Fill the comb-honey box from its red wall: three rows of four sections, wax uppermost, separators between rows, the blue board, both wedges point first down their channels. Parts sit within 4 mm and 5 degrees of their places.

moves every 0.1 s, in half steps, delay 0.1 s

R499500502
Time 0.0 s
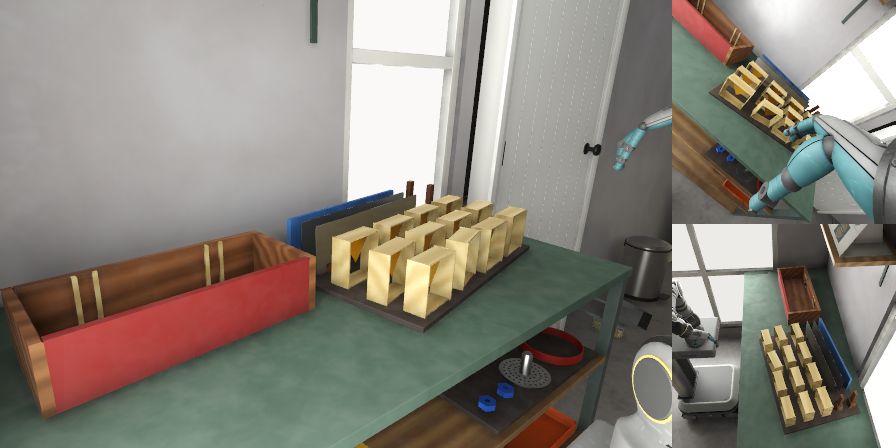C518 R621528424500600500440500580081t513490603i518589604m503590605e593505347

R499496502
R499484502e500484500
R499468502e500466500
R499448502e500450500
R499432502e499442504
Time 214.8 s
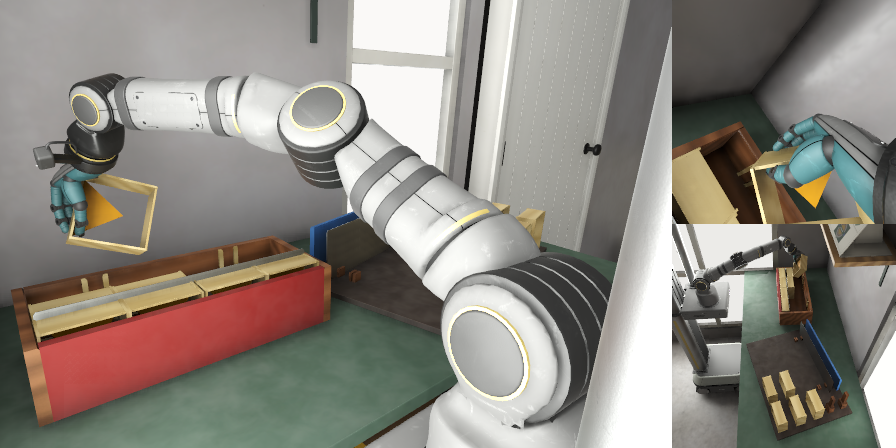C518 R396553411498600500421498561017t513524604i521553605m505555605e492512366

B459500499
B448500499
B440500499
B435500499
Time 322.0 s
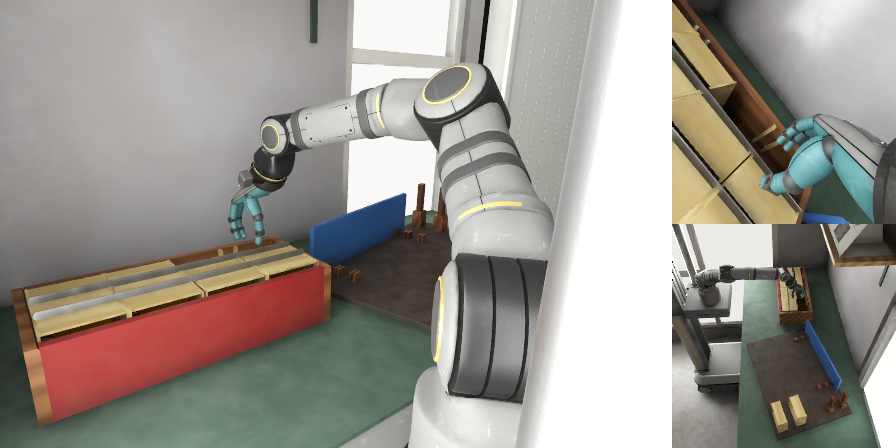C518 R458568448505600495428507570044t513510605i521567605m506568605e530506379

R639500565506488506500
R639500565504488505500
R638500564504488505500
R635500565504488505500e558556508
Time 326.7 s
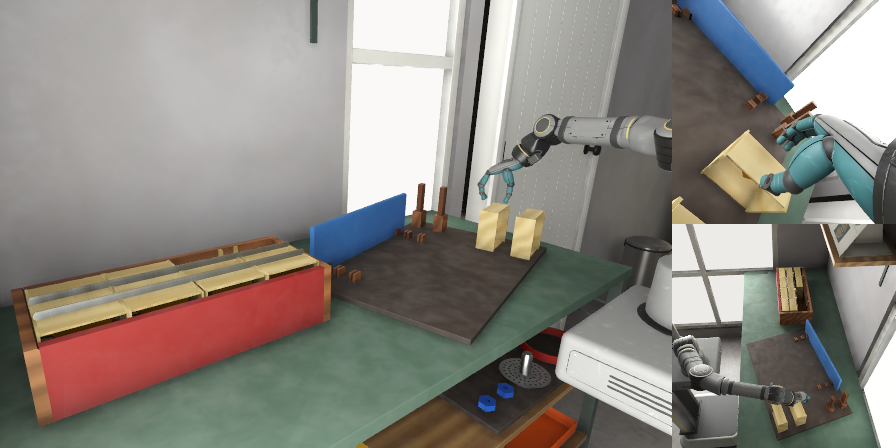C518 R604569541499600501419499559044t513510605i521567605m506568605e655521455

R508538498t500496500
R506538499
R503528499
hold
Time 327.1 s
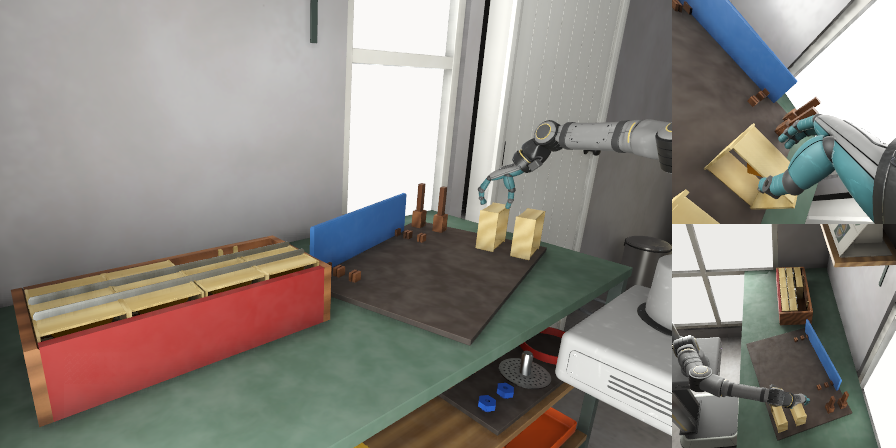C518 R605574541499600501420499560053t513507605i520573605m506572605e657523455

hold
hold
hold
Rt500503500i500497500m500497500
Rt500505500i500495500m500495500
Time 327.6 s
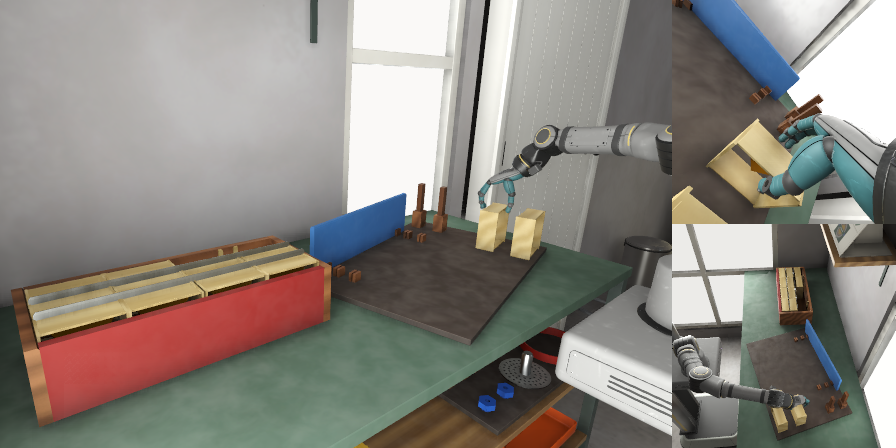C518 R605576541499600501420499560054t513506605i520573605m506572605e657523455

Ri500495500m500495500
Rt500504500i500495500m500495500
Rt500504500i500495500m500495500
Rt500504500
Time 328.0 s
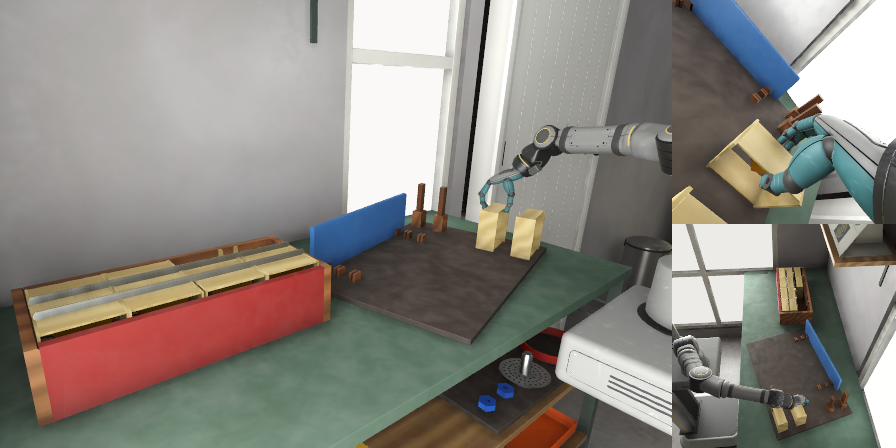C518 R605576541499600501420499560044t513511605i520567605m506567605e657523455

Rt500501500i501500500m500499500
Rt500505499i500499500m500498499
Rt500506499i500498500
Rt500507499i500496500m500496499
R500496500
R500474500m500495499
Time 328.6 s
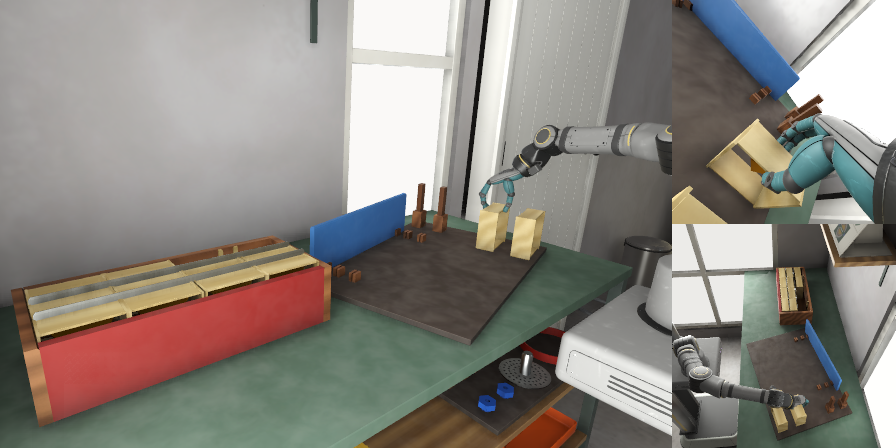C518 R605576541499600501420499560039t513514604i520565605m506565605e657523455

R498444499
R496408499
R491380496
R475370488500502500500
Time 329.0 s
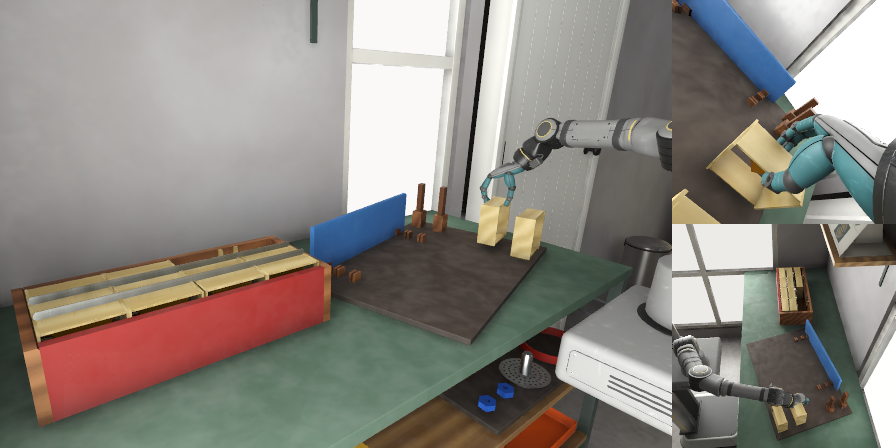C518 R605570541499600501420499560038t513513604i520564605m506564605e656521454

R455372477500504500500
R428390463500506500500e471446483
R406414453500508500500
R387442443500508500500
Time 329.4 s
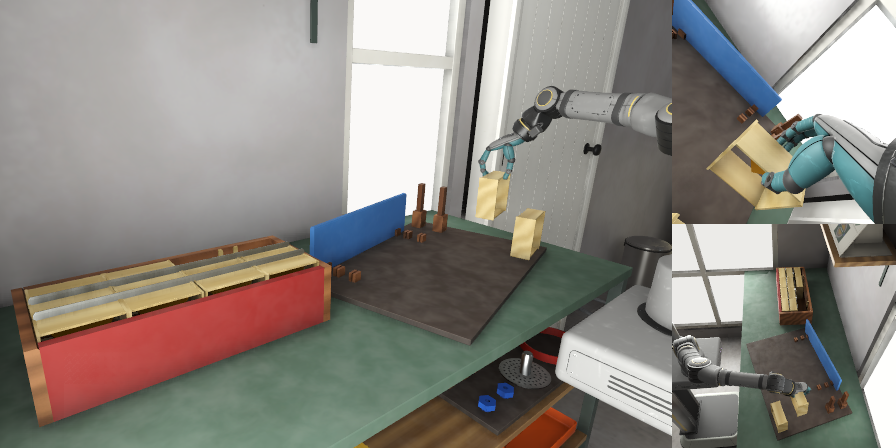C518 R600551539499600501421499561038t513513604i520564605m506564605e652513452

R372466435500510500500
R367484432500510500500
R364494430498512499500
R364498430498512499500e442464485
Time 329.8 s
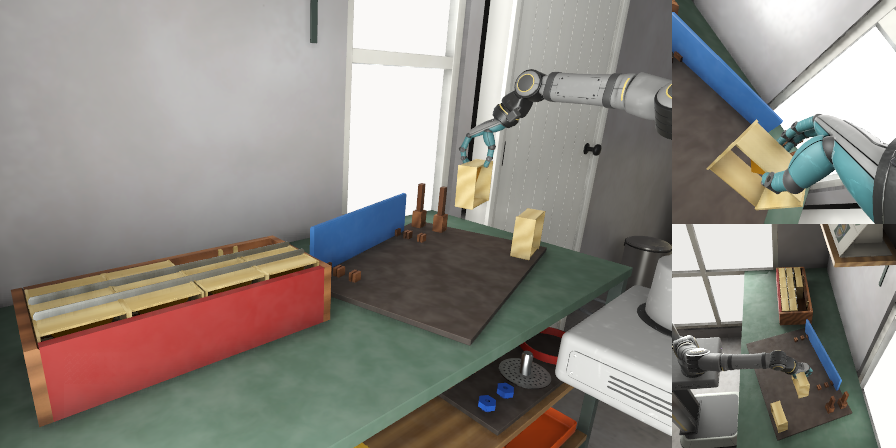C518 R582544530499600501424499565038t513513604i520564605m506564605e646505449

R361500430500512500500
R361500430500512500500
R361500430500510500500
R364498430500510500500t501507499
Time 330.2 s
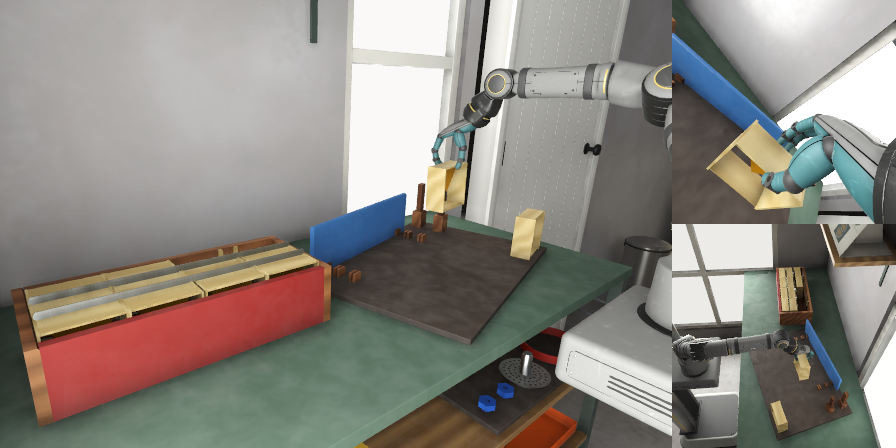C518 R562544519500600501428500569038t513513604i520564605m506564605e637499447

R364498430500512500500
R364498430500512500500e410502490
R363498431500512500500
R367500432500510500500
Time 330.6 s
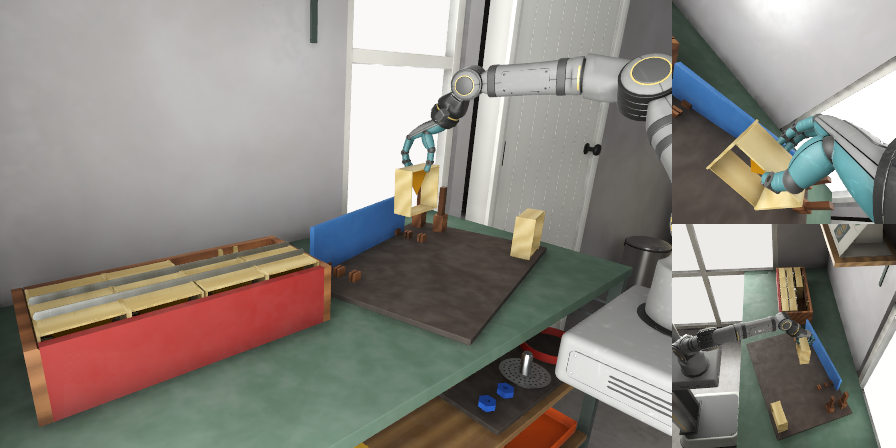C518 R541544509500600500432500574038t513513604i520564605m506564605e624497445

R374500436500510500500
R393498444500510500500
R415498457
R447498471
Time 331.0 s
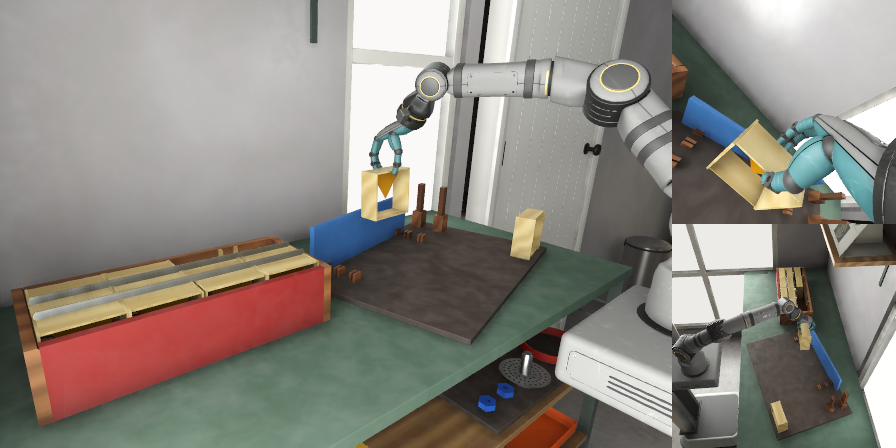C518 R520544498501600500437501578038t513513604i520564605m506564605e607502442

R473498486502502501500
hold
hold
hold
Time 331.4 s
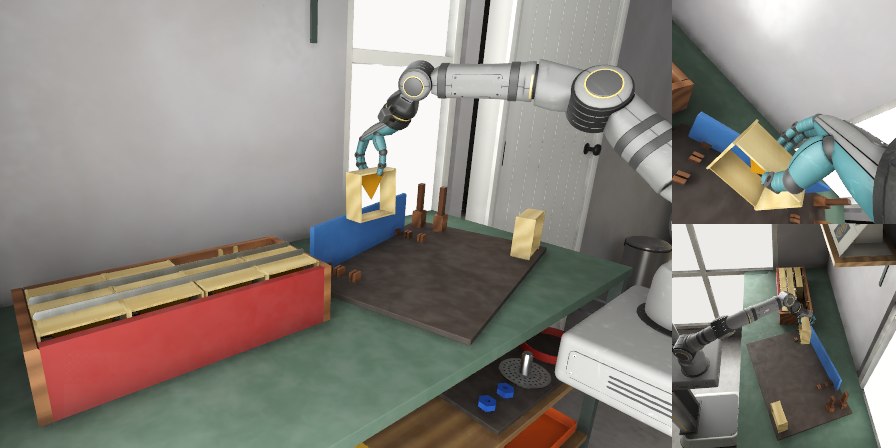C518 R515544496501600500438500578038t513513604i520564605m506564605e604503442

hold
hold
hold
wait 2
B500502500
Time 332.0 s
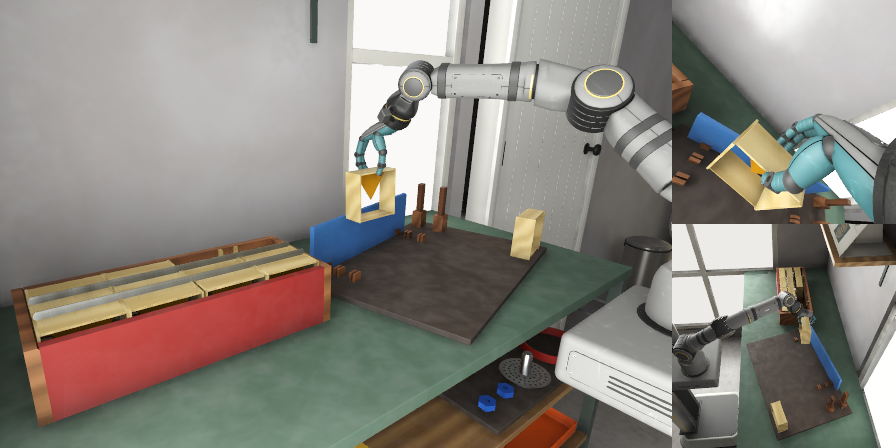C518 R515544496500600501438500578038t513513604i520564605m506564605e604502441

B501509500
B502520500
R498500499 B503532500
B503543499
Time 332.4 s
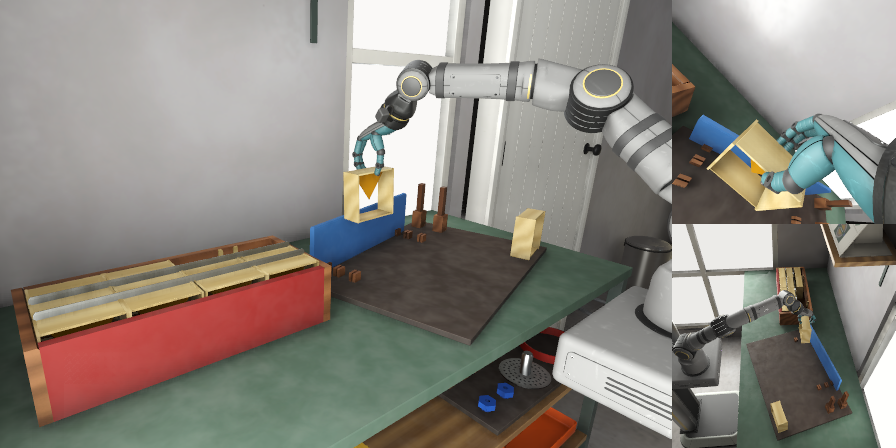C518 R513543494500600500438500579038t513513604i520564606m506564605e601502440

B504551499
B505558499
B505564500
B505569499
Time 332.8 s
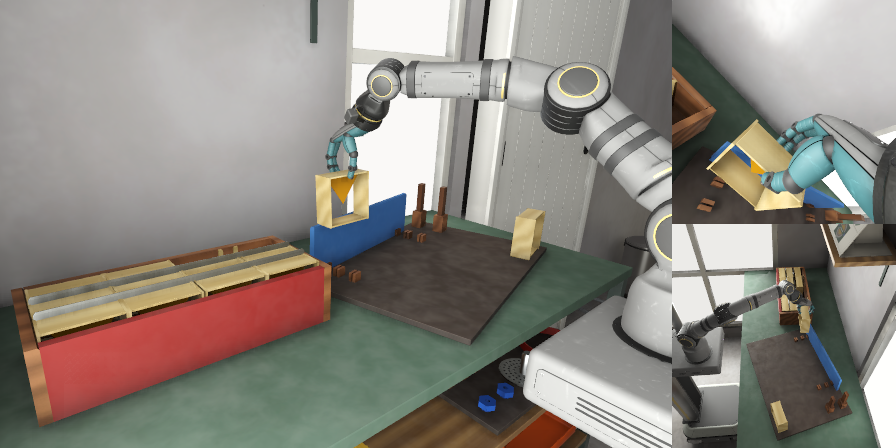C518 R497543483500600500438500579038t513513604i520564605m506564605e585502429

B506571499
B506572499
B506571500
B505568500
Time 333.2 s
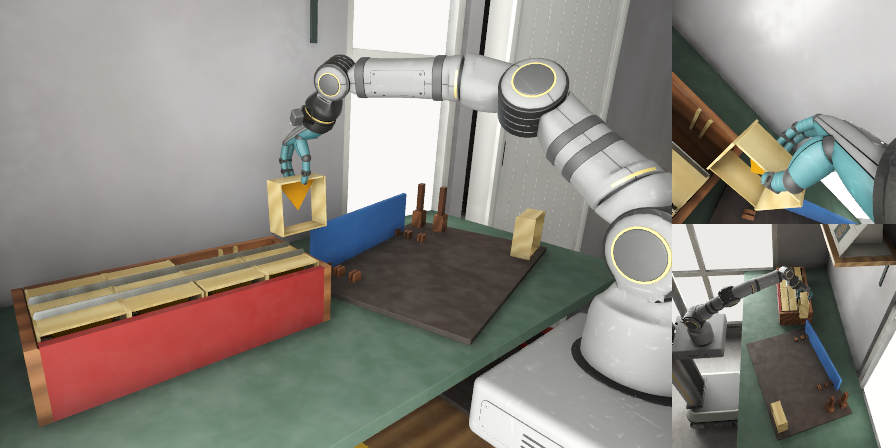C518 R473544467500600501438500579038t513513604i520564606m506564605e561502413

B505563499
B505556499
B504549499
B503539500
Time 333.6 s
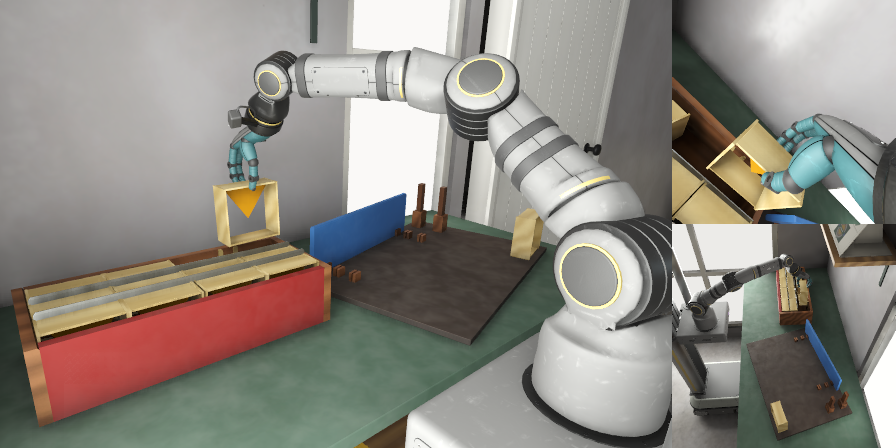C518 R451544453501600501439500579038t513513604i520564606m506564605e539502398

B502529500
B502518500
hold
Ri499496499m499497500
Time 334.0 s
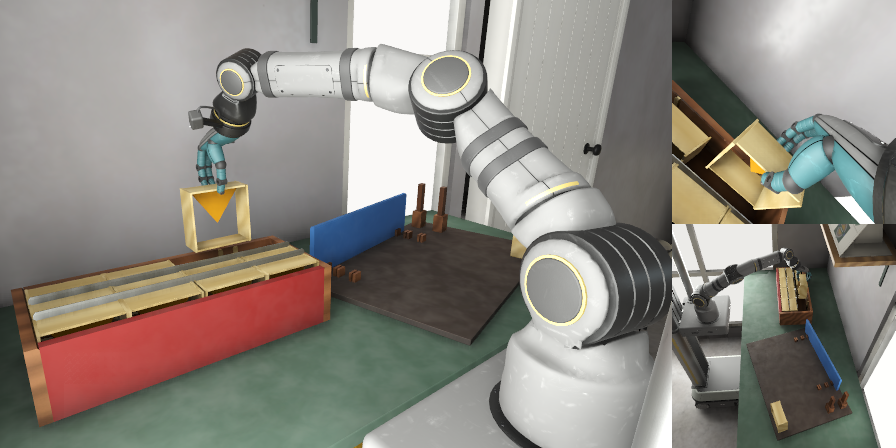C518 R440544446501600501439500579038t513513604i520564606m506564605e529502391

hold
hold
hold
hold
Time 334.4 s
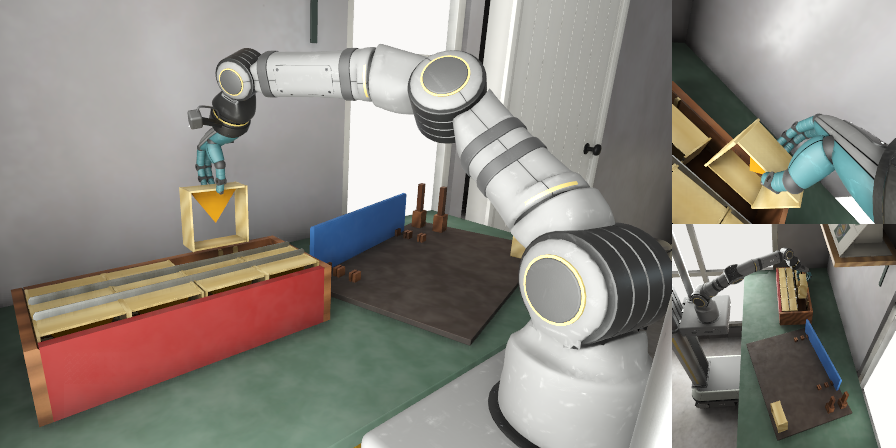C518 R440544446500600500439500579038t513513604i520564605m505564606e528502391

hold
R490502490502498501500
R479508481504498501500
R477520480
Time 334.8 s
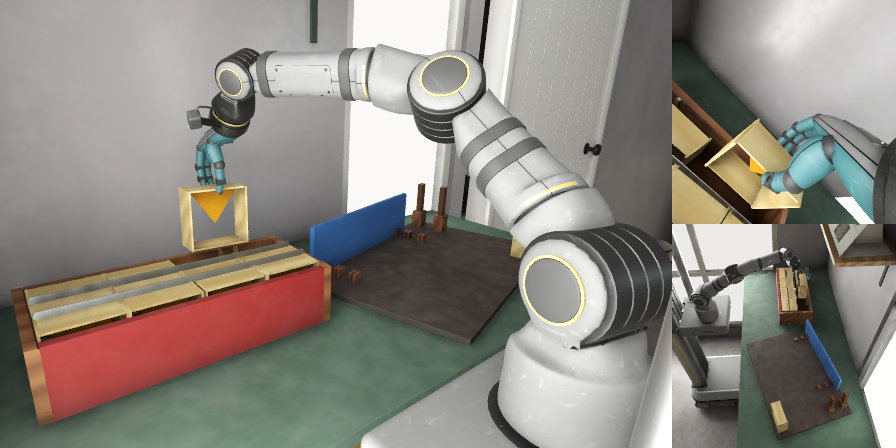C518 R440544446500600501438500579038t513513604i520564605m505564606e528502391

R483534486
R490550493
R494566498498500499500
R491580499495500497500t499507499
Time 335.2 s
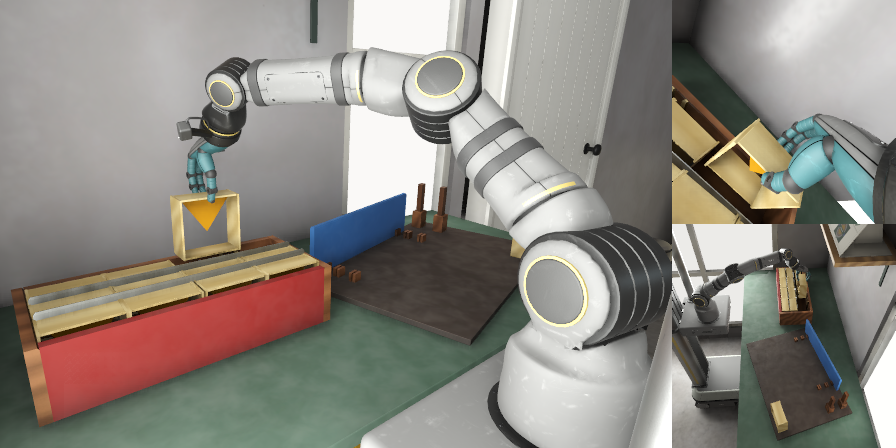C518 R437548443500600502438498578038t513513604i520564605m505564606e527503390

R488588499492500494500
R485590497490500493500
R485588497490500493500
R492580497
